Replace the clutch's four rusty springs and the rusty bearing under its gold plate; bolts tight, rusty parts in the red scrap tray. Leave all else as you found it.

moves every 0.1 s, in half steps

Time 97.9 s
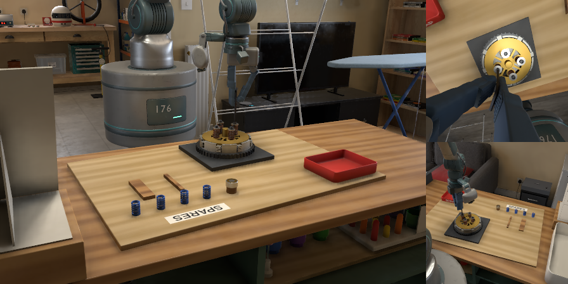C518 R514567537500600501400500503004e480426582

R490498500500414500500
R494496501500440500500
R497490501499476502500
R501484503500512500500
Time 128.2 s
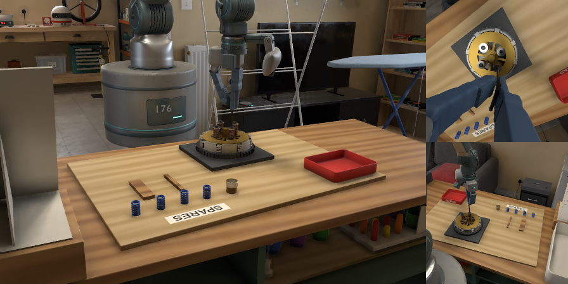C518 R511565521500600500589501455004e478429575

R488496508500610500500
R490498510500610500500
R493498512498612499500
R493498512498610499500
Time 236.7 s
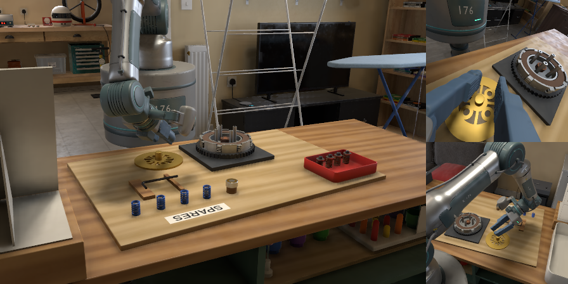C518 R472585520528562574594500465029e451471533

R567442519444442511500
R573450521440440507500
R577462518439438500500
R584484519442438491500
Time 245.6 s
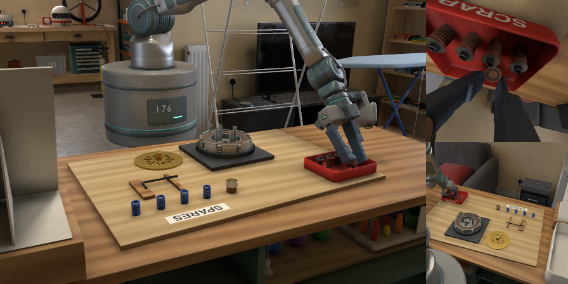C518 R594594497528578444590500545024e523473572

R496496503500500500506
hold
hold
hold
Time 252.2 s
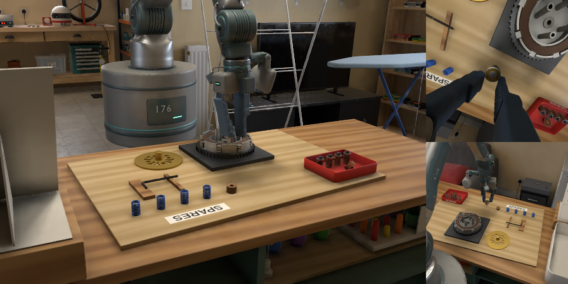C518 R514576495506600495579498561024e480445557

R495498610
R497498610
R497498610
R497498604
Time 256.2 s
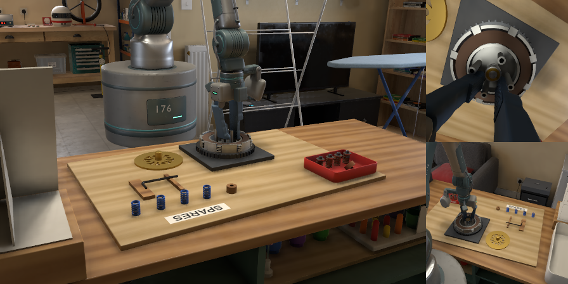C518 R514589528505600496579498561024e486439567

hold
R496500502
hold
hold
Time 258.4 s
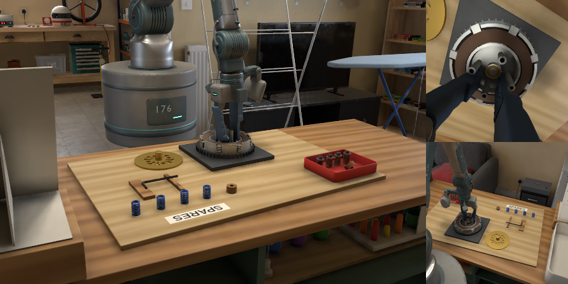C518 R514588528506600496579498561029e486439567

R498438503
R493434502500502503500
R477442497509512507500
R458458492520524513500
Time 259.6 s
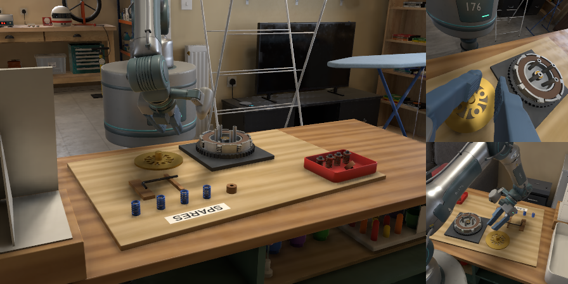C518 R473581519524565572595500469029e456463537

R447534489542544485500
R468522495526528490500
R489510501511514495500
hold
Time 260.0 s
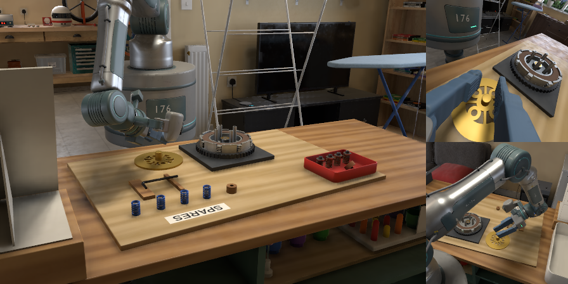C518 R467586518542550576588500452029e443480530

R499498503
hold
R501500502
R503514501
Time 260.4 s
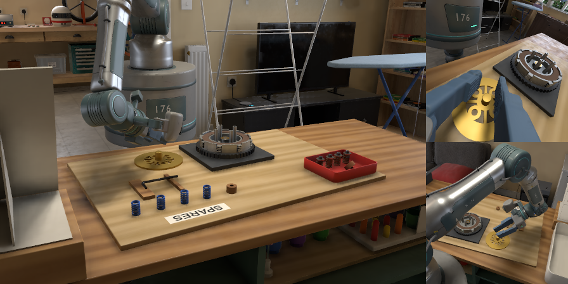C518 R467586518542550576588500452029e442480530

R504528503
R502534503501498502500
R502530503
R500522504
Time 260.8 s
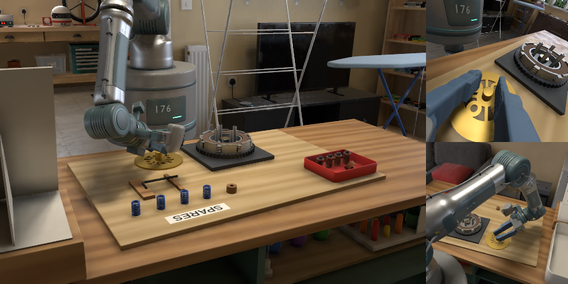C518 R467594518541550577588501453029e443486528

R496512505
R496504505
hold
hold
R501498502500500500471
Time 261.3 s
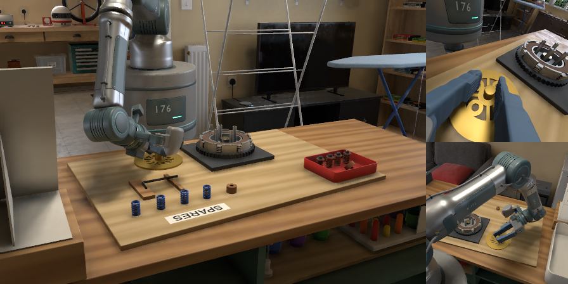C518 R467595518541550576588501453029e443487528

hold
hold
hold
hold
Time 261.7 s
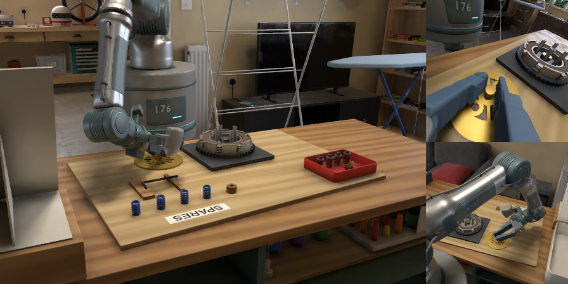C518 R467595518541550576588500453018e442487528

hold
hold
R502498503
hold
R503498505
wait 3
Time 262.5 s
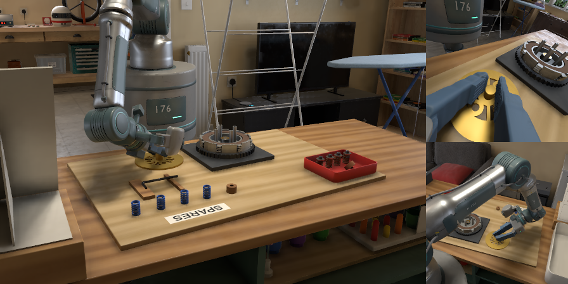C518 R467595518541550576588500453018e443487528

R501480502
R501460502
R499436503
R502420503
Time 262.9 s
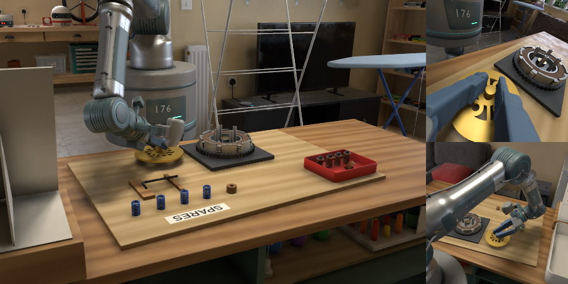C518 R467588518541550576588501453017e443481529

R516414507
R536422514
R561448523
R580474528
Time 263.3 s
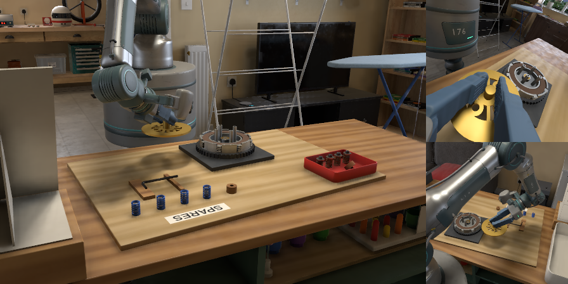C518 R474572521541550576588501453018e447468534

R590492531
R591496530500502500500
R593496532
R594496533499502498500
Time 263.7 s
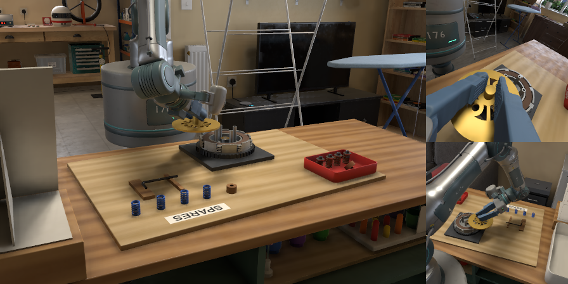C518 R494571527540550577588501453018e459464537

R591498532
R584500529
R558506520500502500500
R529510511
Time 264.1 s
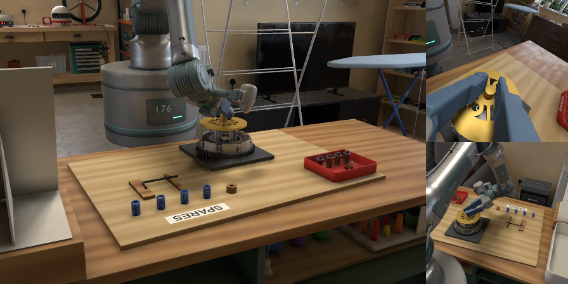C518 R512572533541550576588501453018e470464540

R509506504
hold
hold
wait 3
R498498501
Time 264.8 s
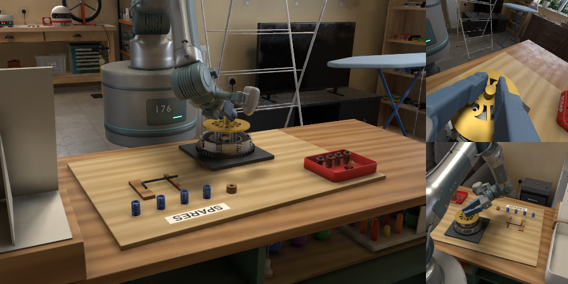C518 R513573533541550576588501452018e471465539

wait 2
R501498502
hold
R499500503
R498504501
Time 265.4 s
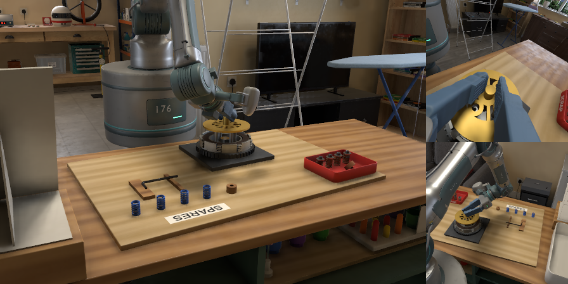C518 R513574533541550576588501452018e471465539

R498506501
R499508503
R499506503
R499502503
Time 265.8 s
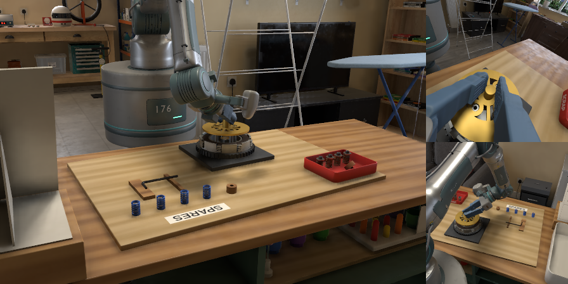C518 R512576533541550576588501452018e471467538

hold
hold
hold
R501508502
R499518503
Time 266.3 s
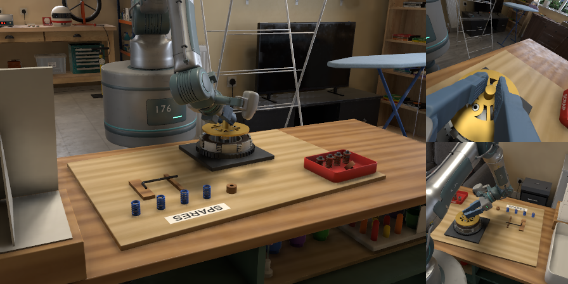C518 R512577533541550576588501452018e471467538

R499522503
R499520503
R501516502
R501510502
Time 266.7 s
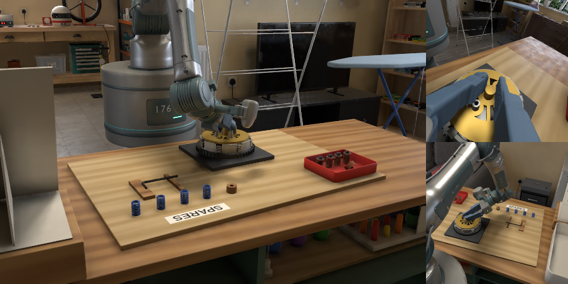C518 R512582533541550576588501452018e471471536

R501504502
hold
R499500503
hold
R499502503500500500510
R499502503500500500504
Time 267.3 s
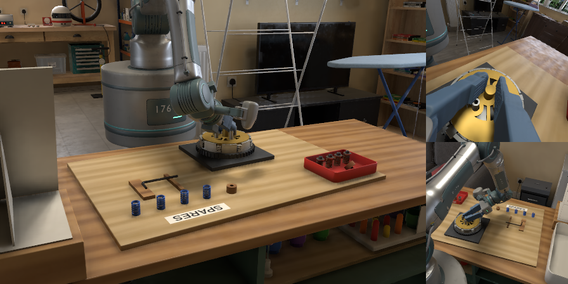C518 R512582533542550576588500452018e471472536

hold
R501498502
hold
hold
hold
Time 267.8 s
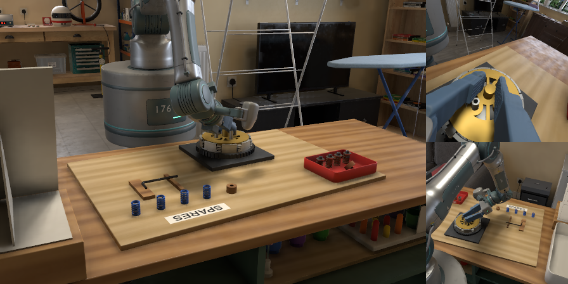C518 R512583533541550576588501452022e471472536

R501476502
R500454500498500501506
R497444490495496503500
R491450473488488507500
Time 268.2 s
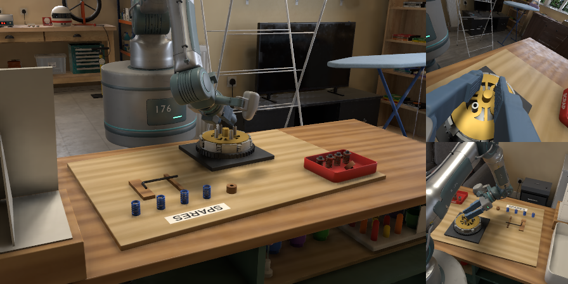C518 R512575531540552576588501453028e471466539

R484470436474472510500
R477492401462458514500
R474512385454452514500
R473524380449452510500
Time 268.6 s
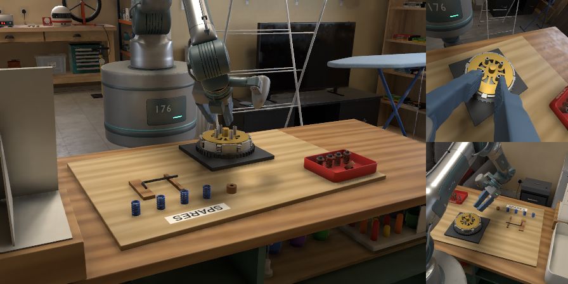C518 R508573512515573567598500478028e475466540

R473534381448450506500
R474542380448450501500
R478546379446450496500
R479546381446450491500
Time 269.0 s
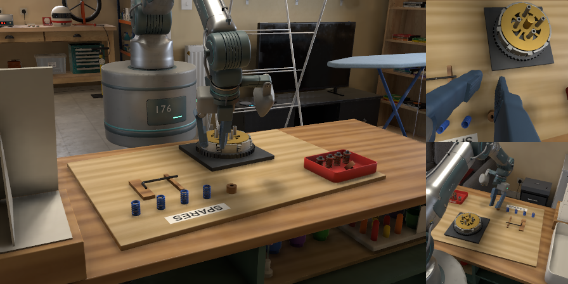C518 R502581486495593537599499515028e478470539

R479542385449452488500
R481538394454456486500
R487528421466468488500
R493518451478480490500
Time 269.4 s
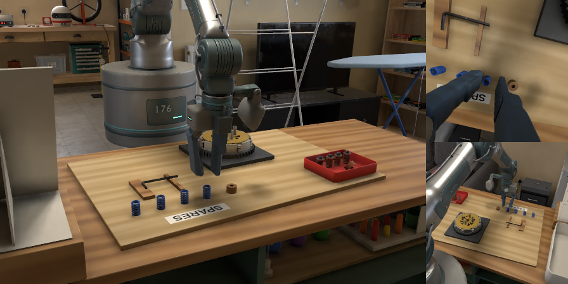C518 R498590464498600505590500544028e475472537

R497508479487490494500
hold
hold
hold
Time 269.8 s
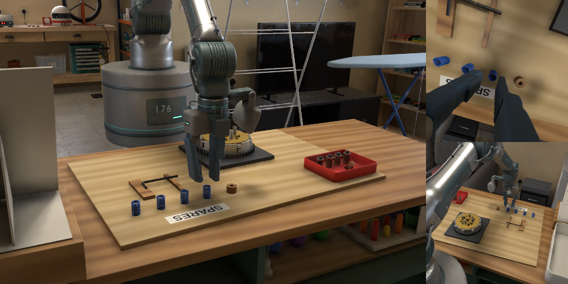C518 R498591461500600500588500548028e474472537

hold
R501514503
R503530504
R503534504
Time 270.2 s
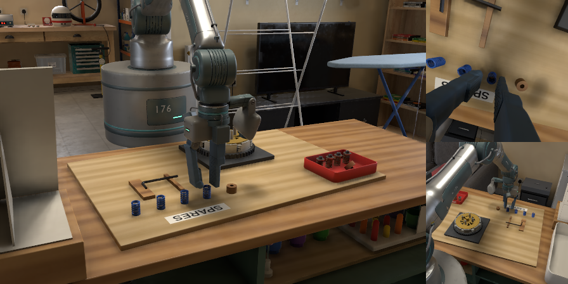C518 R498595461500600500588500548028e475474536

R501528503
R499520502
R496512500
hold
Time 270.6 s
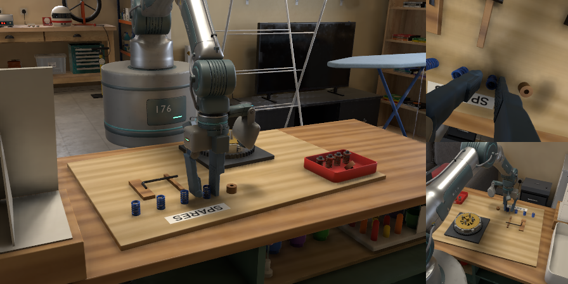C518 R498600461500600500588500548028e475478535

hold
hold
R501498503500500500472
hold
hold
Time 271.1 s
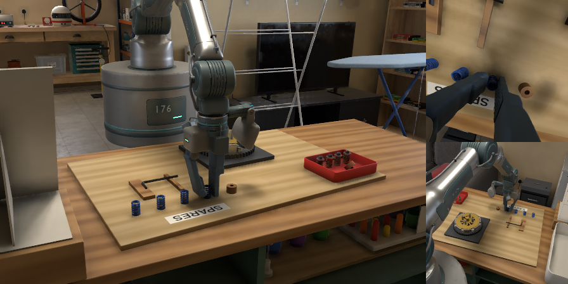C518 R498600461500600500588500548017e475478535

hold
hold
hold
R499472502
R502448505
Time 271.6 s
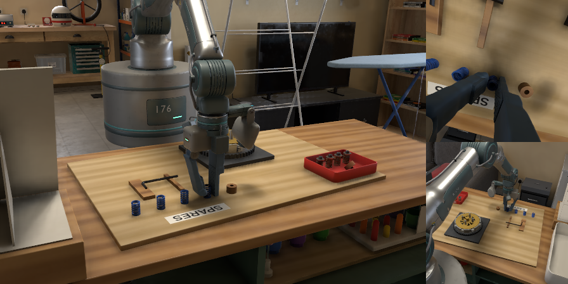C518 R498598461500600500588500548017e475477535

R506438526
R513442555
R521446585
R527452609
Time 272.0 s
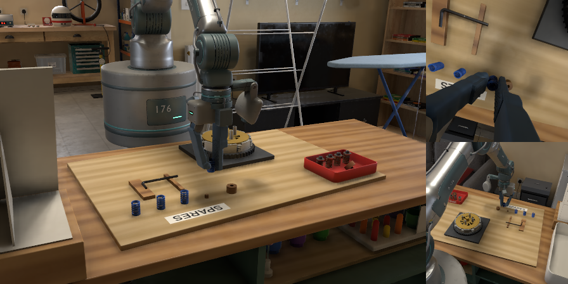C518 R500586471500600499588500548017e476461543

R530456619
R531456622
R529456621
R529460621
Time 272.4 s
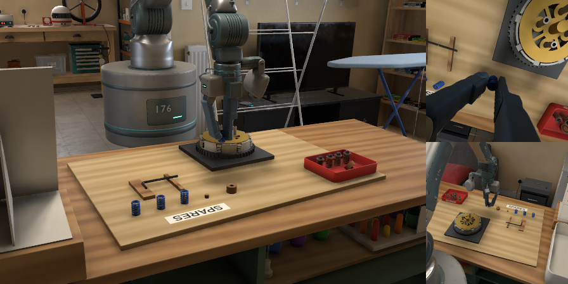C518 R507577497500600499588501548017e479443558

R531472622
R529484617
R522494592
R515498561
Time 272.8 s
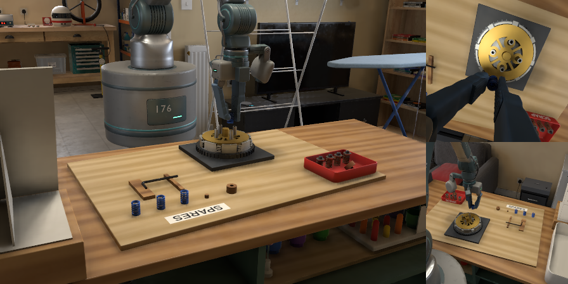C518 R513573521500600499588501548017e481433571

R507500529
hold
hold
hold
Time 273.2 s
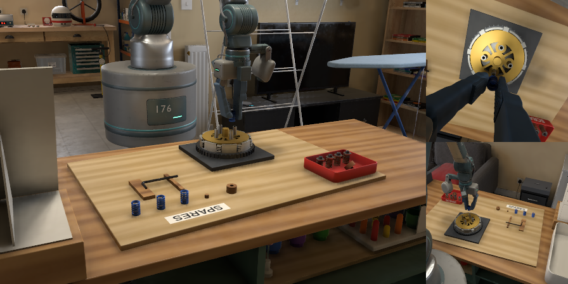C518 R514573524500600500588500548017e482433573

R497512501
R498526499
R500530500
R500524500
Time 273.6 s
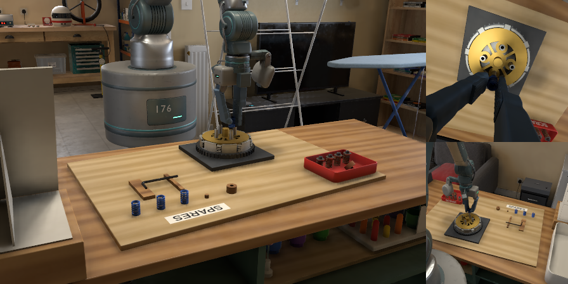C518 R514578524500600500588500548017e484435570

R498518503
R496512503
hold
R499508502
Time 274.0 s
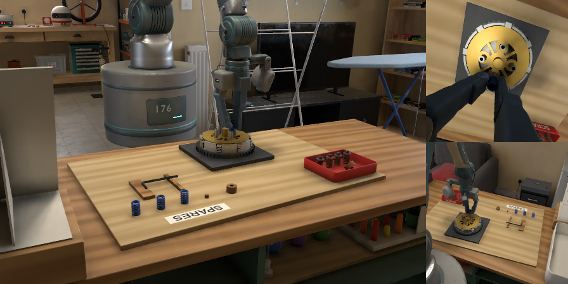C518 R514580524500600500588500548017e485437569

hold
hold
R495504504
R495500504
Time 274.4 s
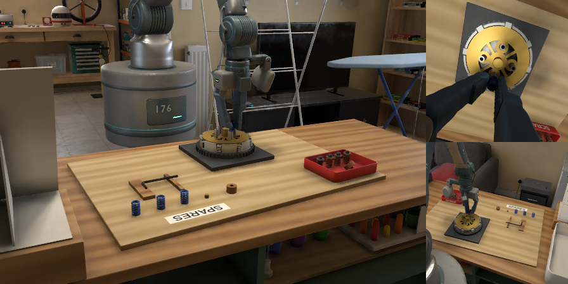C518 R514580524500600500588500548017e485437569

R494500503
R498496499
R501496498
R501496498
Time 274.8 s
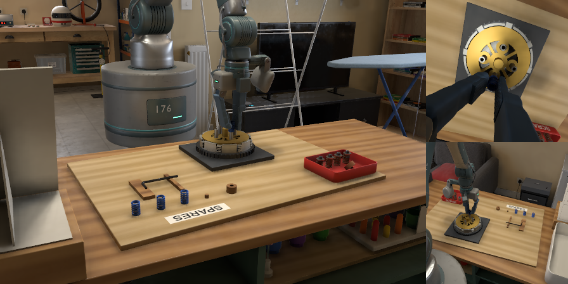C518 R514581524500600500588500548017e485437569

R503498499
R503498502
hold
R500496504
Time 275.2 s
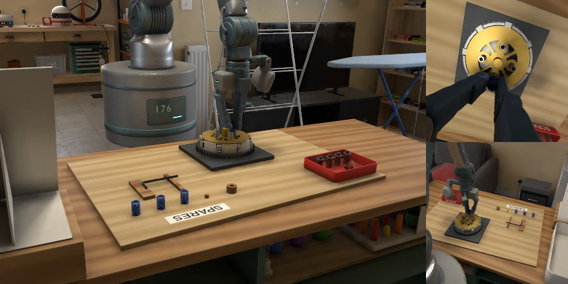C518 R514581524500600500588500548017e485437569

hold
R497498505
R497502501
R498504499
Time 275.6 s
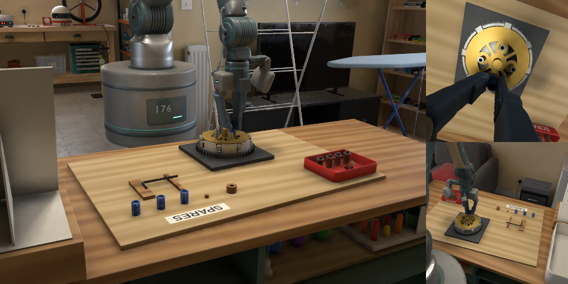C518 R514581524500600500588500548017e485437569

hold
hold
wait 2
R499512502
R499524502
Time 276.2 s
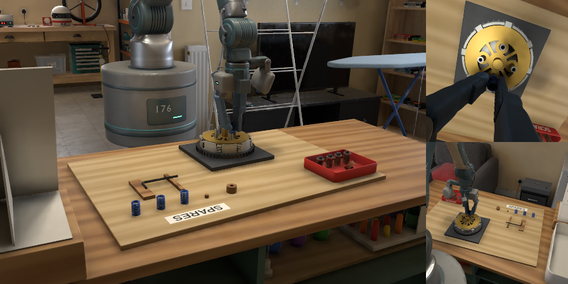C518 R514582524500600500588500548017e485438568

R499524502
R500514500
R499506502
hold
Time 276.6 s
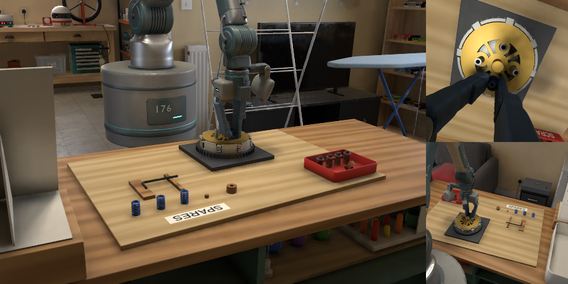C518 R514586524500600500588500548017e487440566

hold
R499502502500500500510
R499502502500500500509
hold
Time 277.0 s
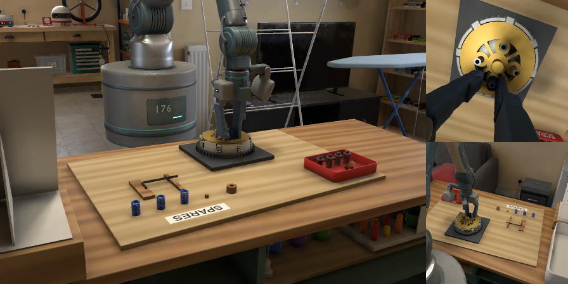C518 R514587524500600500588500548026e487440566

hold
R499496502
R503494504
hold
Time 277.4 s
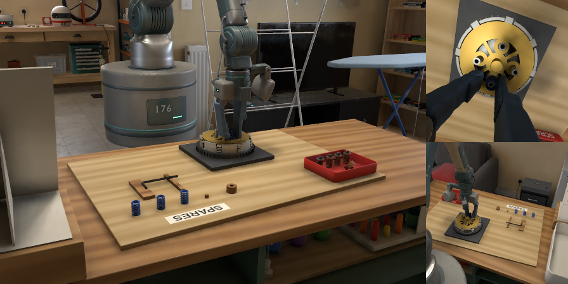C518 R515586524500600500588500548026e487440566

hold
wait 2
R499498502
R499486502
R499462502
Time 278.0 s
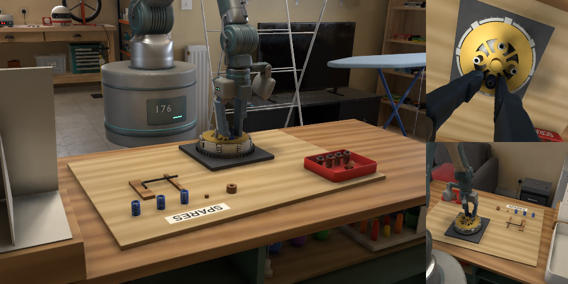C518 R515584524500600500588500548026e487440567

R496444495500500500503
R491438484
R479452456
R463476418
